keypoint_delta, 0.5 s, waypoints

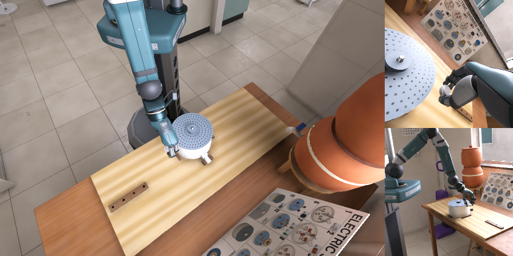R -77 621 288, -11 99 -7, 50 0 -87, 24, tips 15 26 124, 24 65 125, 7 66 125. Base. Camera 748, 1 86 52, 100 -2 0

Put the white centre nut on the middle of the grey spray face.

R573454574507500480502501512t501515496i499493498m500493498
